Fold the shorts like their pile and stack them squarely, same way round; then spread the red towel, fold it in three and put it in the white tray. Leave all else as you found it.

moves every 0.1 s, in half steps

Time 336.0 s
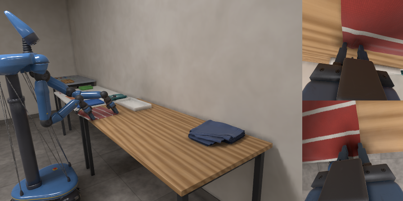C515 R358663718535590527561500421031e284642652 L406663757538587530438500578033e305602743

hold
R500506500499500502497 L499504502499500502495
hold
hold
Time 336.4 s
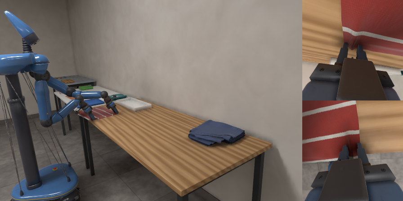C515 R358663718535590527561500421028e284642652 L406663757538587530438500578028e305602743

R500506500500500500495 L500504500502500501495
hold
hold
hold
R500506500499500502495 L499504502500502500495
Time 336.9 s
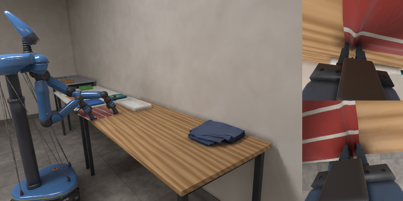C515 R358663718535589527561500421023e284642652 L406663757538587531438500578023e305602743

hold
L499504502499500502500
hold
R501506498499500502495 L499504502500500500495
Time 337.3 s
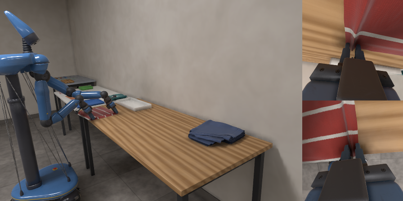C515 R358663718535590527561500421018e284642652 L406663757538587530438500579018e305602743

hold
R500506500
L500504500
hold
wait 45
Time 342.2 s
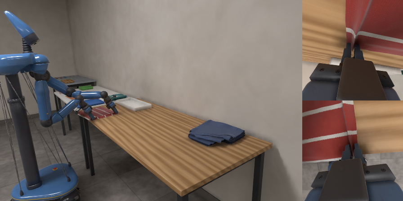C515 R358663718535590527561500421013e284642652 L406663757539587530438500579013e304602743

R500506500500500500493 L500504500499500502494
R500506500500500500493 L500504500499500502494
R500506500499502502493 L500504500500500500494
hold
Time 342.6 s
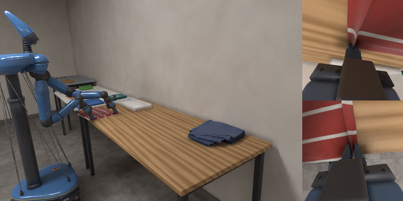C515 R358663718535590527560500420011e284642652 L406663757539587530438501579004e304602743

L499504502501500503495
hold
R501506498500500500495 L500504500500500500500
hold
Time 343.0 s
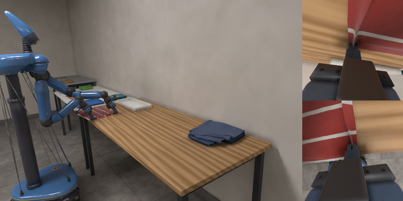C515 R358663718535590527560500420002e284642652 L406663757538587530438500579002e305602743

hold
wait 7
R500498500 L499496502
R500484500e502482501 L499482502e500482500
R502464501e502464501 L502462501e503460499
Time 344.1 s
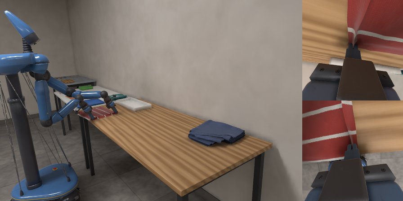C515 R358662718535590527560500420002e284641652 L406662757538587530438500579002e304601743

R500450500e502456501 L501448498e503452499
R498450499e502458501 L498450499e500458500
R498454499e502458501 L498454499e500460500
R500468500e497458498 L499468502e502458501
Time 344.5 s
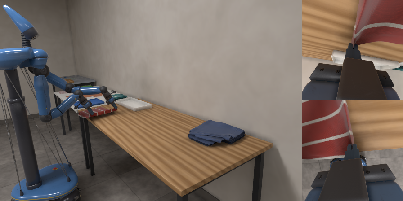C515 R358651718535590527560500420002e284631653 L406651757538587530438500579002e304592743

R500486500e497472498 L500486500e503470499
hold
hold
R500498500 L500498500
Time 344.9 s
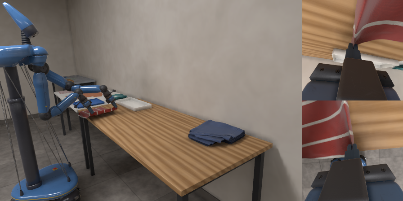C515 R358649718535590527560500420002e284627652 L406649757538587530438500579002e305588743

hold
hold
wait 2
R500498500500498500500 L499498502
R499494502501496498500 L497494505500498500500
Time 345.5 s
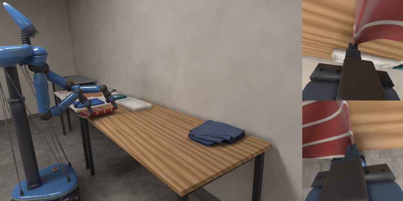C515 R358649718535590527561500421002e284627652 L406649757538587530438500578002e304588743

R500488504499496497500 L494488510499494497500
R500482507500494496500 L492482518500492496500
R501476510501492494500 L490478522500492496500
R499472513501490494500 L488472525500490496500
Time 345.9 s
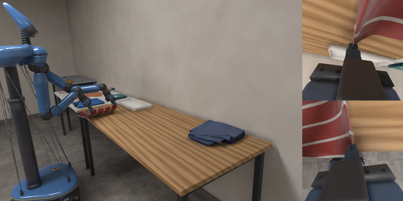C515 R358645720537588529565498424002e284628653 L404644761539586532434502575002e302592745

R500468516501486491500 L485468530500488493500
R502464517502484489500 L484464537501486491500
R503458518502484489500 L482460540501484491500
R507452520503482488500 L481454542499484490500
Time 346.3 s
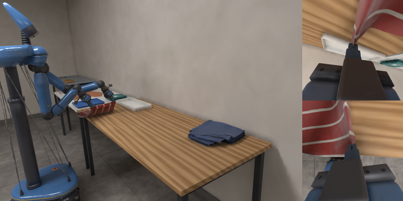C515 R359636724540585535573493432002e287628655 L400636770541584536426507567002e298597747

R509450524501480487500 L479452545499482490500
R514448524501478487500 L479448548500480488500
R517446523501478487500 L481448549500480488500
R518446522499478486500 L481448549498478487500
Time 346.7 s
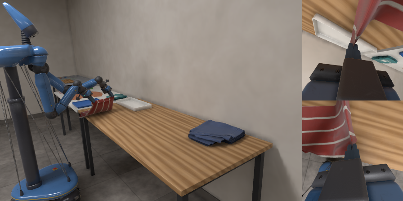C515 R362624729542580542582485445002e292628660 L396624780543580542418515555002e294600751

R520448521495478485500 L480448546496476486500
R524448523492478486500 L481446545495476485500
R526448524492480486500 L483446546494478487500
R527446525494480487500 L483448546494478487500
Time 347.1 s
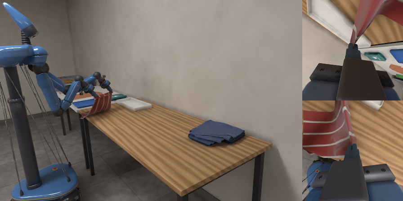C515 R367613735544578545588473460002e301626669 L392612791544577546412526539002e294600754

R529446526494478487500 L482448547495478485500
R530448524492478486500 L484448544495478485500
R532448525493478484500 L485448542495478485500
R532450528495478485500 L486448540495478485500
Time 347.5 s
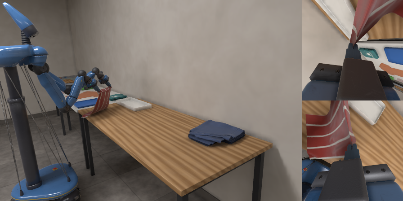C515 R374601740544576548590462478002e312622679 L388601800544575550410538523002e295599758

R532450528494478487500 L487450539494476487500
R534452529492478486500 L490452533494476487500
R534454529492480486500 L491454532495478485500
R535454527495482485500 L492456530495482485500
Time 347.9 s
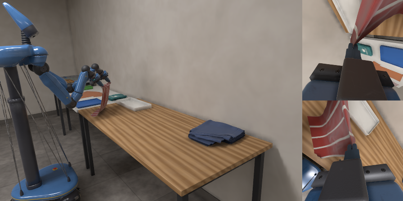C515 R382590747544574551588452494002e323615688 L386591808543572554412548506002e297596762

R537454528495482485500 L494454527495484485500
R539454529495484485500 L492454526495482485500
R541454528495484485500 L492456526494482487500
R542456527495484485500 L493456524494484487500
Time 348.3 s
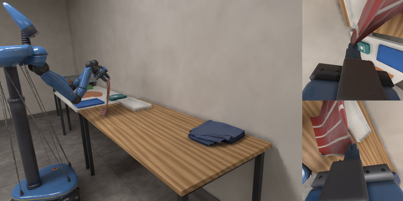C515 R390582753545572553582444506002e332608694 L384582813544571556417556494002e299592765

R544458528495484485500 L494456522495484485500
R546460529495484485500 L497460521495484485500
R546462529495484485500 L497462521494484487500
R548466530495484485500 L499466518494484487500
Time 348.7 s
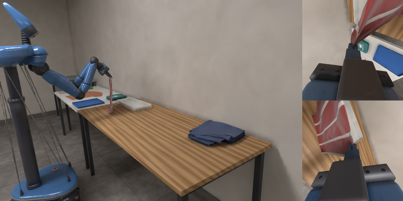C515 R400573759546570556574436519002e340599699 L384573818544569558425564481002e302587768

R548468530495484485500 L504470516495484485500
R546474529495486485500 L507476516495484485500
R546478529495488488500 L510478515495486488500
R544484528497490489500 L511482513498488492500
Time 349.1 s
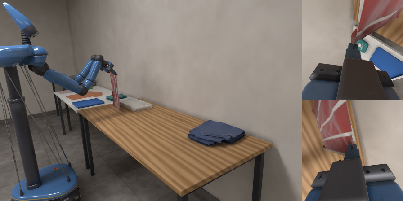C515 R411567766546568558565430530002e346591702 L385567822544567560435570470002e304583770

R541486526499490490500 L514486512500490493500
R535488523500492493500 L513490510500492493500
R533490519499494495500 L512490507500492493500
R528494516499494495500 L512492507499494495500
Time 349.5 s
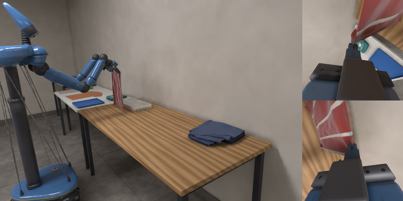C515 R420565772546566560559427535002e350585704 L389565824543565563442573465002e306580770

R523494513500494496500 L510494506500494496500
R519496511500496496500 L507496504
R514496508 L505496503499498497500
L503498502499498497500
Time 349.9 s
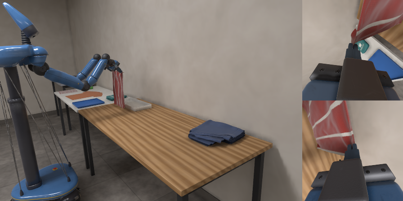C515 R424564774546565561556426537002e352582704 L390564825542564564444574463002e307578770

hold
hold
hold
R500500500
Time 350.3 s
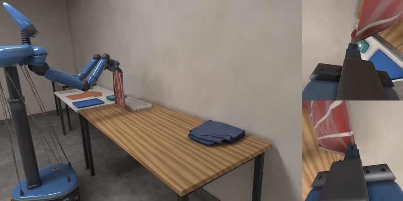C515 R424564774546565561556426537002e352582704 L390564825542564564444574463002e307578770

hold
L498498499
hold
hold
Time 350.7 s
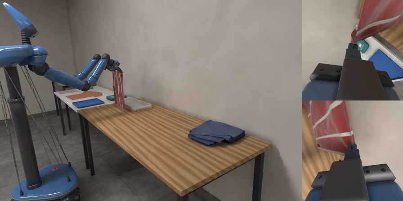C515 R424564774546565561556426537002e352582704 L390564825542564564444574463002e307578770

hold
hold
hold
hold
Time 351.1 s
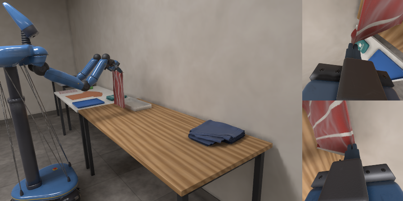C515 R424564774546565561556426537002e352582704 L390564825542564564444574463002e307578770

hold
hold
hold
hold
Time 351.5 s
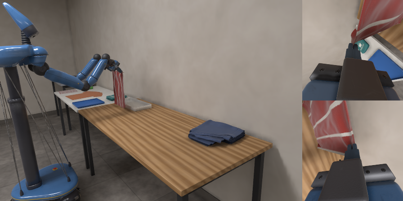C515 R424564774546565561556426537002e352582704 L390564825542564564444574463002e307578770

hold
hold
R495502497 L495504497
R491506495 L491508495
R488510493 L488510493
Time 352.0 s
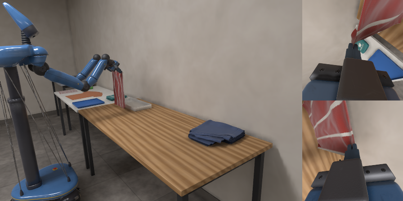C515 R423565774546565561556426537002e351584704 L390565825542564564444574463002e306579770

R484512491498500499500 L484514491
R484518488 L482518487498500499500
R480520486 L480520486498502499500
R477522484498500499500 L477524484
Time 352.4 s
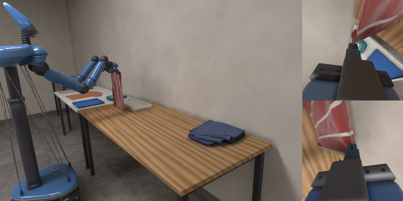C515 R420569771546565560556426537002e348588702 L386569822543564564444574463002e303585768

R473526482498502499500 L473526482
R470528480 L470528480
R466530478 L466530478498500499500
R465532477 L465532477
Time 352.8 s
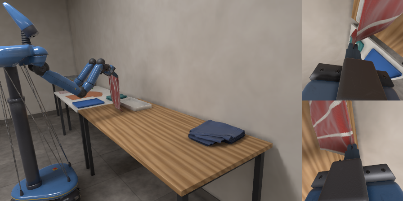C515 R414574768547565560556426537002e343596699 L380574819544564563444574463002e298593766

R463532476498500499500 L463532476
R463532476 L463532476
R463534476 L463534476
R463534476 L463534476500502500500
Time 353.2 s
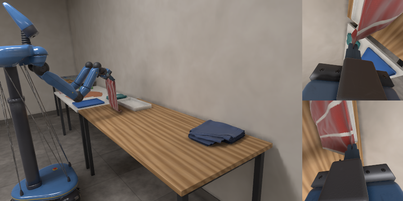C515 R406582762547565559556426537002e336605695 L372582813544564563445574463002e291602762

R463534476 L463532476
R463534476498502499500 L463534476498500499500
R465534477 L465534477
R465536477 L465536477
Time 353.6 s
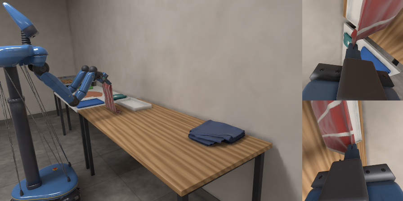C515 R397591756548565558556426537002e328613689 L363591807545564562444574463002e282610759

R467536477 L466536478
R467536477 L466536478
R466536478 L466536478
R466538478 L466538478
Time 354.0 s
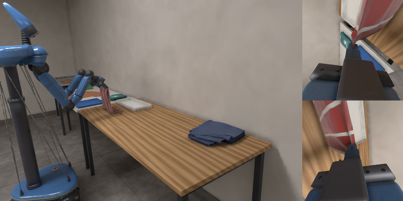C515 R389599751548565558556426537002e319619682 L355599802545564562445574463002e272616755

R468536479 L468536479498502499500
R479520488 L480522486
hold
hold
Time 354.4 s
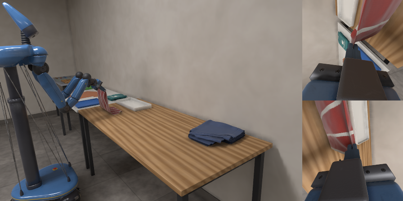C515 R385604748548565558556426537002e313622678 L351604799546564561445575463002e266620753

R502502501
hold
hold
hold
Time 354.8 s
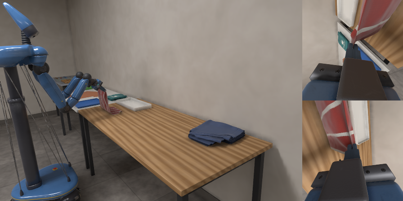C515 R385604749548566558556426537002e313622678 L351604800546565561444574463002e266620753

hold
hold
hold
hold
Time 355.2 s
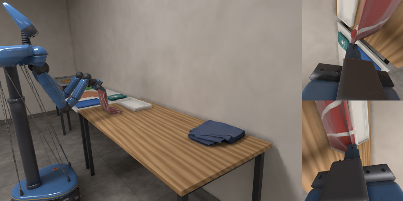C515 R385604749548566558556426537002e313622678 L351604800546565561444574463002e266620753

hold
R485516489 L484516491
R472532481499502497500 L470534480
R465538477 L465538477
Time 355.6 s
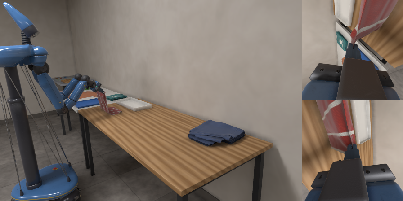C515 R381609746549565558555425537002e309624674 L347609797546565561444574463002e261622752

R463536476 L465536477
R467538477 L465536477
R469538478 L466538478
R466538478 L468538479
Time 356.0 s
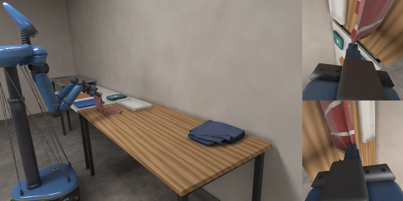C515 R373617741549565558555425537002e298627665 L339617792546564561444574463002e249625749

R465538477 L466538478
R465536477 L465536477498502499500
R465536477498500499500 L465536477
R466536478 L465536477
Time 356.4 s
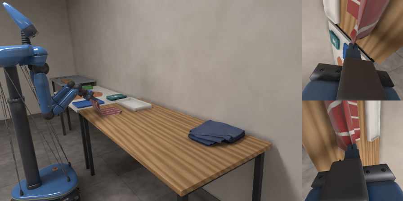C515 R365626736550565557555425537002e288628656 L332626787547565560444574463002e237627747

R466536478 L466536478
R466536478500502500500 L468536479
R468534479 L468534479
R472530481 L470532480
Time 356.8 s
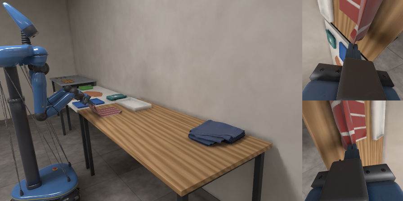C515 R358633731550565557556426537002e278626646 L324633782546565560444574463002e225628747

R473528482 L473528482
R477526484 L477526484497502501500
R480522486 L479522488
R484518488498500499500 L483518490
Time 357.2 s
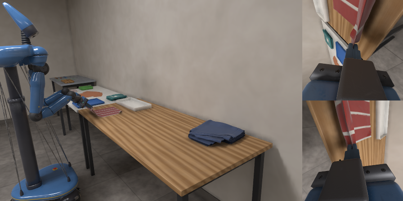C515 R353639728550565556556426537002e272624639 L319639779547565559444574463002e217627747

R485516489 L485514489
R488512493 L488512493
R491508495 L491510495
R495506497
